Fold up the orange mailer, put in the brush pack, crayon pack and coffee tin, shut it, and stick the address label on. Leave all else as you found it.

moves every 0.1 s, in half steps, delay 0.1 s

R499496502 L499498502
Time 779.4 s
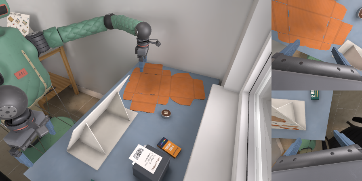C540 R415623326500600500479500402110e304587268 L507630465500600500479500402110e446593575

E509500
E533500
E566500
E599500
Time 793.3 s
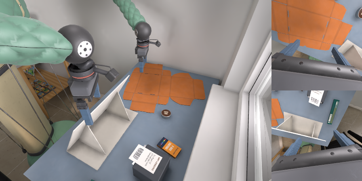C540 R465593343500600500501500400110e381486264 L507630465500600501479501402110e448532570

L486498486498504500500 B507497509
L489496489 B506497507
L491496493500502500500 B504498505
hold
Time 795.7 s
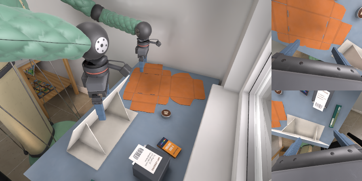C540 R471593346500600500503500400110e388487265 L507630465499600500479500402110e424580561

Le470552449
Le470550447
Le471548443
Le478540448
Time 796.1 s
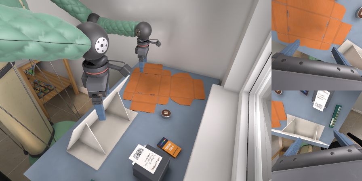C540 R471593346500600500503500400110e388486265 L507630465500600500479500402110e415591551

L498498502
hold
hold
hold
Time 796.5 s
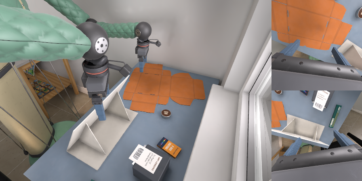C540 R471593346500600500503500400110e388486265 L507630465500600500479500402110e414594549

hold
R496498502504510502474e508510503 L510502515500500500496
R496500504506518503460e502520498 L521508530500500500493
R496502504508522503460 L526512535
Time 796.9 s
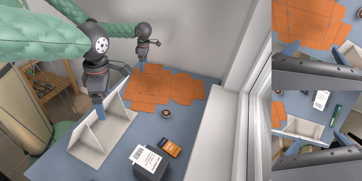C540 R471593346499600502499502400110e387488264 L509631467500600500479500402104e414592550

R494502505508524503460 L526514535498500500496
R496500504511528505478 L526510533
R497502506513536507500 L526510535498500498497
R499504510517552512500 L526510535
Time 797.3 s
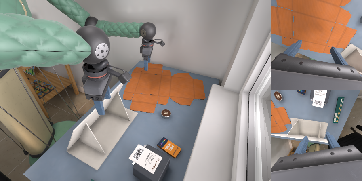C540 R471594347497599510478509403060e385490264 L515634474499600499478499402096e415591552

R500506514522564518500 L524512534500500500496
R504506514525568521500e508506501 L526510533500500500500
R506502513525570523500e508502503 L526510533498500500497
R510500517523568526500 L526510535
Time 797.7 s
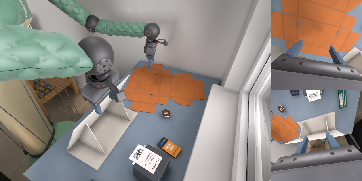C540 R472596349492595529434517427060e383492263 L521637481499600499478499402089e417589554

R510500519523568530500 L526510535500500498496
R512500521522566532500 L524512534
R514500521522568534500 L526510533498500500496
R519500522522566534500 L526512535
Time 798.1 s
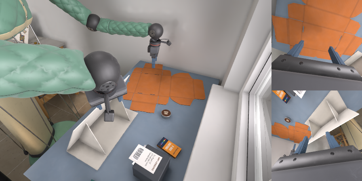C540 R475597353492586550404506473060e383494263 L528640489500600498478498402081e418587555

R521502524522564536500e529506511 L526512533498500500497
R523502530523564540500e536508514 L526510535
R528502531521560542500 L526510535500500498496
R528506535523560544500 L526510535
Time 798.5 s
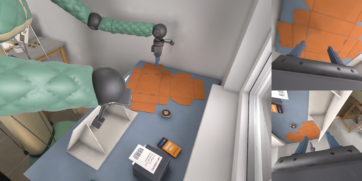C540 R480598359497575566405477521060e387496265 L534643496499600497478497402074e421585555

R529508539523558546500 L524510534498500500497
R533510545524556548500 L524510534
R538512550522554548500e557522528 L526510533500500498496
R539518556522554550500e564526533 L526510533500500498500
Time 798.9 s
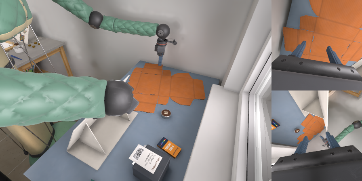C540 R489601369504561579442437551060e395499268 L541647504499600496478496402067e423583555

R541522562522552552500e567530537 L526512533500500500497
R544526565522552552500e571536542 L526512533
R546528571522550552500 L526510535498500498496
R549534575520552554500 L524510535
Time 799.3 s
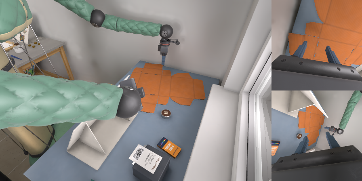C540 R498607381513551585488416553060e408505276 L547650510499600496478496402060e427580554

R551538577518552552500 L522508532
R555542580518552554500 L512502521500500500500
R553546577516552553500
R555550576514554553500
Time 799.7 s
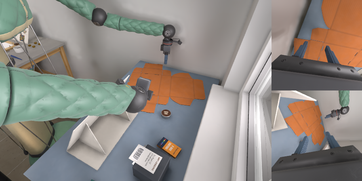C540 R511616398526547584543416534060e421514286 L551652516499600495478495403060e429578553

R555550572512554553500
R554554568510556553500
R553554560508556551500
R550554553506558552500
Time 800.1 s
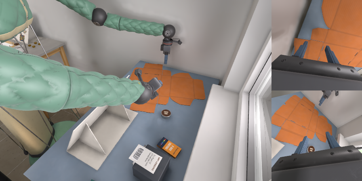C540 R523629412539553575580441500060e434521300 L551652516499600495478495402060e429578553

R546552547504560550500
R539550540502560550500
R534548532500560550500
R529542527499560546500e568488599
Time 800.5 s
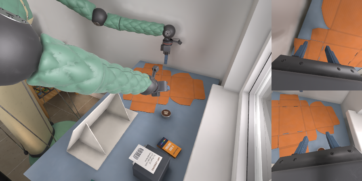C540 R533641422545568558588476460060e447522317 L551652516499600495478495402060e429578553

R521540524497562547500e564488601
R512536517495562547500e560484600
R508526517495562545500e544504586
R497522512493562545500e530518573
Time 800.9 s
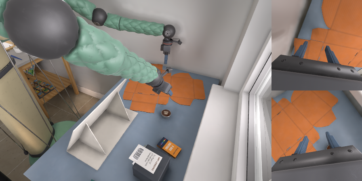C540 R539651427539586534558506418060e456521332 L551652516499600495478495403060e429578553

R489516511493560543500e526518569 L498496500
R487506512494550535500e521516560
R487502508495538527500e516518549
R488498503495532523500e513518543
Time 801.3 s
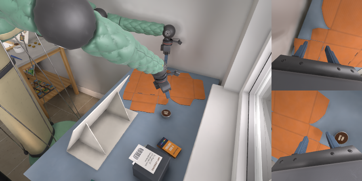C540 R538654429525595519523513404060e460522341 L551652516499600495478495403060e429578553

R487496506492532521500
R487492506492532521500
R485490506495532523500
R483488508495532523500
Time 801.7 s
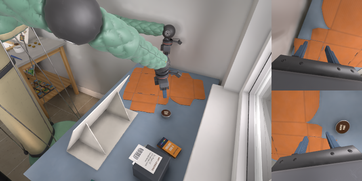C540 R535653430512599510497510401060e462522346 L551652516499600495478495403060e429578553

R483488508492530521500
R489490505495518513500
Re505512526
hold
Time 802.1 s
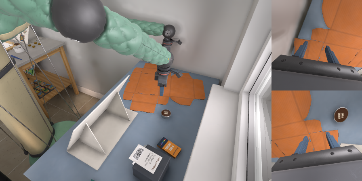C540 R533652431501600505478506403060e463522350 L551652516499600495478495403060e429578553

hold
hold
hold
R496496498
R496494498 L496494500
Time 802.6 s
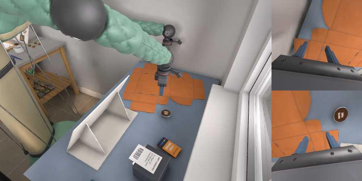C540 R533652431501600505478506403060e463522350 L551652516499600495478495403060e429578553

hold
hold
L498496498
hold
R498516500 L498514500
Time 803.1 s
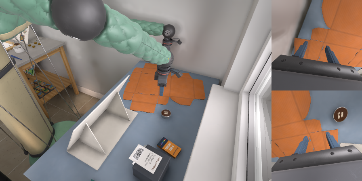C540 R533651431501600505478506402060e463522349 L550651516499600495478495403060e429578553

R500552500 L500550502498500500500
R502578500 L502576502
R504582500502502498500e490576551 L502582500498500500500
R502568502e492564551 L500566500
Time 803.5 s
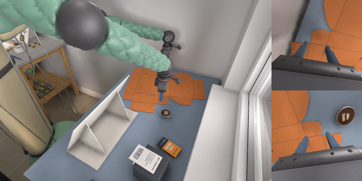C540 R533667431501600506478506403060e462533356 L551667516498600493478493403060e431579546

R500540500 L498538498
R496522500 L496522500
R496518502 L494518499500500500500
R496514500 L494514499
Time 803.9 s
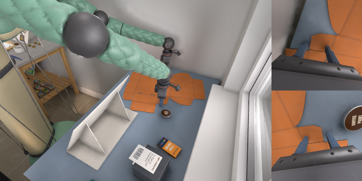C540 R534674431502600506478506403060e461538359 L551674516499600493478493403060e432579542

hold
hold
R498504502 L496502498
R498500502 L496498496
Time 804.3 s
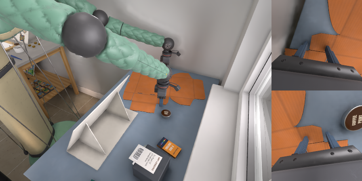C540 R534674431501600505478505403061e461539360 L551674516499600494478494403060e433578540

R499498508 L495496493
R499498512 L494496487
R500498516 L492498485
R500498516 L492496485
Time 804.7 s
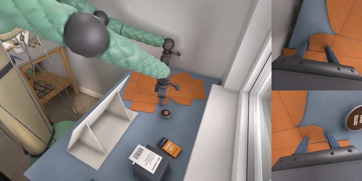C540 R534674433501600505478505403061e461539361 L551674514498600494478494403060e432579541

R499492510 L495490491
R499484506 L497482494
R499476506e501502512 L497476492
R497472508e504498514 L495474493
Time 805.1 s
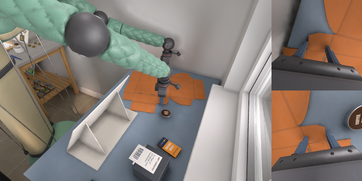C540 R534672434501600505478505403061e462537360 L551672514498600494478494403061e431580542

R497470510e504500514 L495470491
R499470510e502504514 L495470489
R501472512e502506518 L496472484
R502472514 L496472482
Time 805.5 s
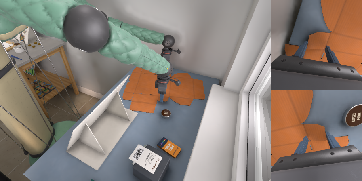C540 R534666435502600505478505403061e463533359 L550666512498600494478494403061e430580545

R502476518500500500500 L496476482500500500500
R502478520 L496480480
R502482522504498500500 L495482476496500500500
R503486524510498497500 L493486475490500501500
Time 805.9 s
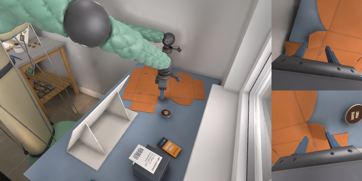C540 R535662438501600505478505403062e464531360 L550662509499600495479495402061e430580545

R503490530522500496500 L493490471478500504500
R506492534531500492500 L492494465469500508500
R507494540535500492500e482540484 L491494457465502508500
R508494549537498492500 L488496449463502508500
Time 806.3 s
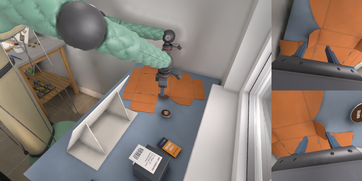C540 R536657442505598520478521405062e462532355 L549656505495598479479478405061e430580544

R511504557535498492500 L488506447465500508500
R511520559531500492500 L487520443469500508500
R511538559524500495500 L485536441478500504500
R508554555 L486552443486500502500
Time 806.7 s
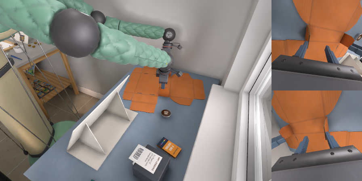C540 R539653454508592538479539410058e460538356 L546653494492592462481461410057e430581540

R507570544508500497500 L486570451
R509538541e496538551 L491542459
R494524517 L488520479
R484516504 L483516496
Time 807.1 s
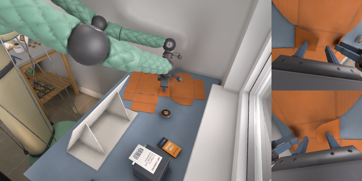C540 R542667461509591541479541411060e459546364 L546667486490591459481458411060e428586534

R487506495 L486508502
R496500498
hold
L504502502
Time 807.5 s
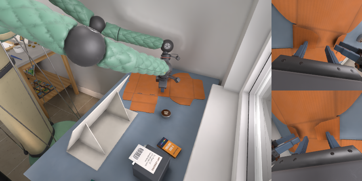C540 R540668461509591541480542411060e458548364 L544668486491591459480458411060e428585533

hold
R498496498 L498494500
R498474498496500500500 L496474500504500500500e520480498
R495450493490500501500 L499450506510500497500e517480508
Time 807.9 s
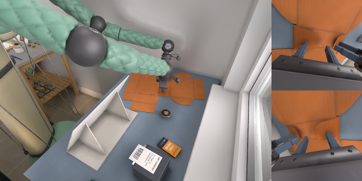C540 R540667461509591540479541411060e459547364 L545667486491591460481459411060e428585535

R494440479484500502500 L503442524516500496500e517478512
R488450465480498504500 L504452536518500496500
R487456457477498507500 L509458545522500496500
R489462453477500507500e515462510 L509462545524500495500
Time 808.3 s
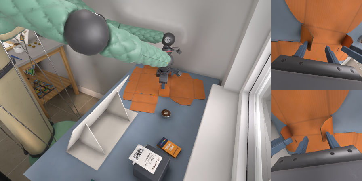C540 R538656454506596526479527406060e463534360 L546656493494596473479473406060e428583543

R488462451478500504500 L509460547522500496500
R486458449478500504516 L503460548518500496510
R471476443484500504500 L476474551512500497500
R457494437490500503532 L448492556508500499520
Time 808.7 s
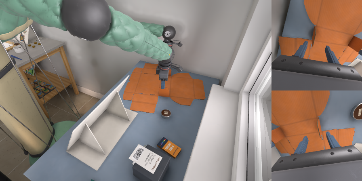C540 R535650443503599512479513403076e464523354 L546649504497599487479486403070e426582551

R450500429492500503500e490494463 L437500562506500499500
R450502429492500503516e488492463 L436500560504502500510
R449504427492500503500e488498463 L437504564504500500500
R454504435492500501500 L439504561504500500510
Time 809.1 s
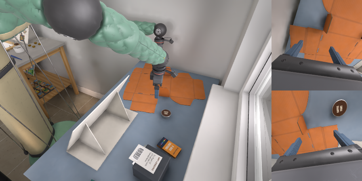C540 R524650427502600507478507403110e461518342 L532650518498600491478491403090e413586566

R471502461 L439502561504500500500
R489500489 L439502561504500500510
R498498498 L437504564
L442502559504500500500
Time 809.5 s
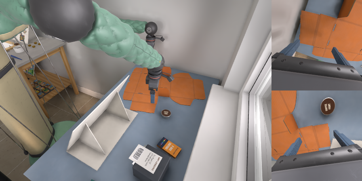C540 R521651422502600505478505403110e460518338 L519651532499600493478493403110e400587580

L464498534
L487496510
L498496498
hold
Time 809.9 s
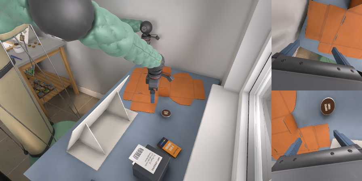C540 R521651422502600505478505403110e460518338 L514651536499600495478495403110e396587584

hold
hold
R500532496 L494532503498500500500
R503568492502500500500e495562531 L491570505
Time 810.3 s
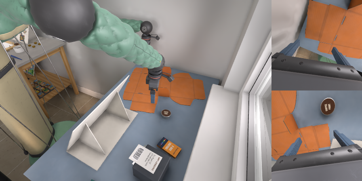C540 R521654422502600505478505403110e460520339 L514653537499600494478494403110e395588583

R503584490504498502500e494574537 L491586505498498500500
R507574489e492566535 L493574505498498500500
R501554492e496554533 L492552501
R498526496 L496524498
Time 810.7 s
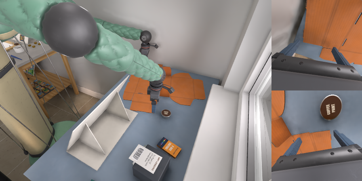C540 R522670420500600507479506402110e459531344 L513671538498600493479493402110e394591579

R498514500 L498514498
R496514502 L498514496
R499508506 L497508490
R501502510 L496500486
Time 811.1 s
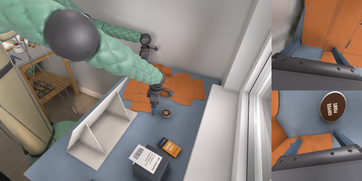C540 R522673421501600506479506402110e458534346 L513673537499600493479493402110e394592578

R501500512 L496500484
R501498512 L496498484
R499492508 L497492488
R497484508 L497484488
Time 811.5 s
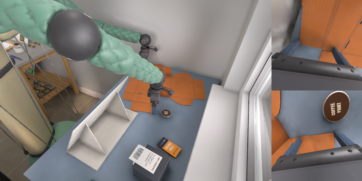C540 R523673422501600505479505402110e459534347 L512673536499600494480494402110e394593578

R497478508 L497478488
R497476510 L496476486
R497474512e503498510 L496476484
R498472514e505498511 L496474482
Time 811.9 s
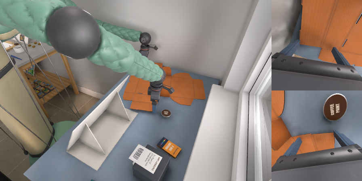C540 R523669422501600505479505402110e460531346 L512669536498600495480495402110e394592579

R500472516e503500512 L498474480
R500476518e504504514 L498476480
R500478520 L496478478498502500500
R500482522500500500500 L495482476500502500500
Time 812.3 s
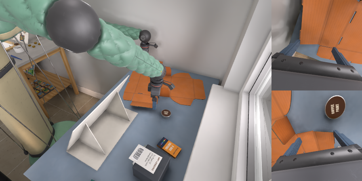C540 R523664424501600504479504402110e461527346 L512664534499600496480496402110e394591580

R501486524496500500500 L495488472504502498500
R501492528494500503500 L495492472508502497500e518498484
R501498528490500503500 L495498470510502497500e522498481
R501502528490500503500 L495504472510502497500
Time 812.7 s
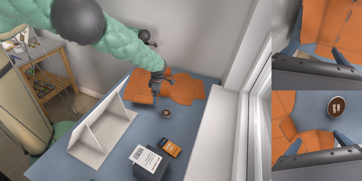C540 R524662427498600494479494402110e464525354 L511662530501600506480506402110e396590579

R501506526490500503500 L495508472510504499500
R501508524492500501500 L495510474508504499500
R500508520498500500500 L496510478502502498500
R497510510508500499500 L496510486494502501500
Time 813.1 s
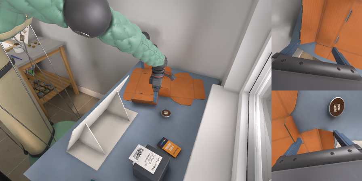C540 R525661431496598483479482404110e466526364 L510661528503598517481517403110e397591577

R493512493522500496500 L500508502480504504500
R489508477531500492500 L504506516468504506500
R486498461533500492500e474506412 L508496531468502506500
R485478457528500495500 L508476537474502505500
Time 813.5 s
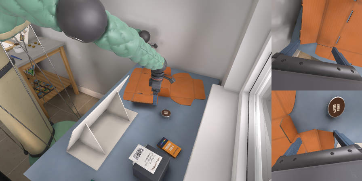C540 R523662426499600497479497402110e463526351 L512662532500600502479502402110e395590580

R490450467 L504450532
R486436487504500500488 L493438511496500500475
R458452517e504478496 L470454485
R424482537502500500475e505494506 L450480467498500500460
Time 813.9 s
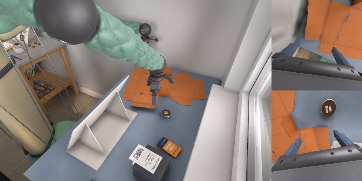C540 R517652425500600504479504402088e461518340 L509652534499600496479496402080e393588585

R409494547e503506510 L443494458498500500469
R408498545500500500488e504508514 L449494459498500500500
R410496544e504506514 L469496473
R406496545502500500487e504512516 L489498489
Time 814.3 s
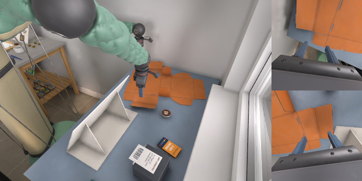C540 R497651435501600504479504402063e461517340 L500651527499600495479495402060e387590587

R408496545e504514518
R414496542e504516520 L498498498
R447496526e504512516
R481498508e501510508
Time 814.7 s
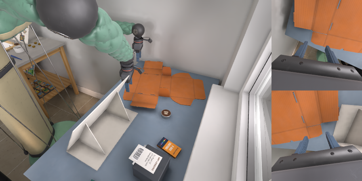C540 R483651442501600505479505402060e462518342 L500652527499600495479495402060e387590586

Re501508506
hold
R498498496
hold
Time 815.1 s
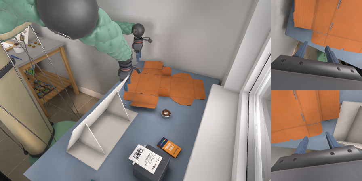C540 R483651442501600505479505402060e462518342 L500652527499600495479495402060e387591586

hold
R498498496
hold
hold
hold
